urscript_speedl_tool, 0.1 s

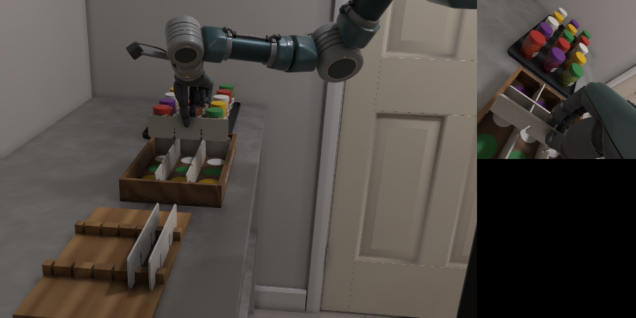R -104 328 1097, 0 100 5, 8 -6 100, 0, tips 15 40 124, 23 53 125, 6 53 125, -10 43 56, -22 42 51. Base. Camera 446, 1 36 93, 100 -3 0

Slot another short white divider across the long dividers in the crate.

speedl(in_tool([0.004, 0.011, 0.050, 0.00, 0.01, -0.09]), a=5)
rq_move(254)
set_thumb([0.000, 0.000, 0.000])
set_index([0.000, 0.000, 0.000])
set_middle([0.000, 0.000, 0.000])
set_ring([0.000, 0.000, 0.000])
set_little([0.000, 0.000, 0.000])
set_base([0.000, 0.000, 0.00])
